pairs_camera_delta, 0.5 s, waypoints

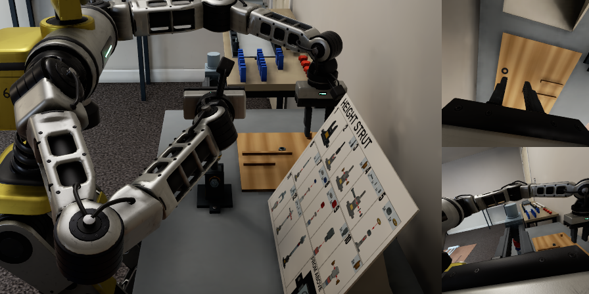R -14 -126 1057, -2 -46 89, 100 -1 2, 16. L 230 -38 1278, 0 88 47, -100 1 -2, 34. Base. Camera 669, 0 -89 -46

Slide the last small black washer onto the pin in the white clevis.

R: position x=+0 y=+0 z=+0 grip=-16 | L: position x=+32 y=+36 z=+34 rotation rx=-0.1 ry=+0.3 rz=-0.4 | base forward=+0 left=+0 turn_left=+0.0
